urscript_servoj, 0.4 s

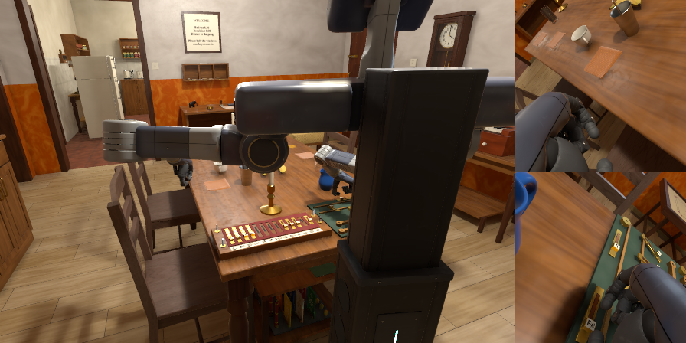R joints 1 53 -44 42 -2 -96 103, 615 -192 793, 0 0 -100, 22 -98 0, 14, tips 17 27 107, 17 67 108, 6 44 74, -10 40 66, -21 40 59. L joints 83 92 -104 82 104 -40 -16, 500 467 933, 0 0 -100, -99 16 0, 14, tips 18 -26 107, 17 -67 108, 7 -44 74, -10 -40 66, -21 -39 59. Torso joints 576. Base. Camera -535 271 1375, 93 -6 -36, -7 -100 -1
servoj([0.0238, 0.9194, -0.7659, 0.7414, -0.0433, -1.6691, 1.8044]) # right
rq_move(219) # right
set_thumb([0.017, 0.027, 0.107]) # right
set_index([0.017, 0.067, 0.108]) # right
set_middle([0.006, 0.044, 0.074]) # right
set_ring([-0.010, 0.040, 0.066]) # right
set_little([-0.021, 0.040, 0.059]) # right
servoj([1.4550, 1.6110, -1.8153, 1.4386, 1.8233, -0.7006, -0.2874]) # left
rq_move(218) # left
set_thumb([0.018, -0.026, 0.107]) # left
set_index([0.017, -0.067, 0.108]) # left
set_middle([0.007, -0.044, 0.074]) # left
set_ring([-0.010, -0.040, 0.066]) # left
set_little([-0.021, -0.039, 0.059]) # left
set_torso([0.576])
set_base([0.000, 0.000, 0.0000])

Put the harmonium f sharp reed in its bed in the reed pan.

servoj([0.0075, 0.9019, -0.7625, 0.6858, -0.0483, -1.5995, 1.8247]) # right
rq_move(232) # right
set_thumb([0.017, 0.030, 0.106]) # right
set_index([0.017, 0.063, 0.107]) # right
set_middle([0.005, 0.044, 0.074]) # right
set_ring([-0.010, 0.041, 0.066]) # right
set_little([-0.021, 0.039, 0.059]) # right
set_index([0.018, -0.068, 0.107]) # left
set_base([0.000, 0.000, -0.0001])
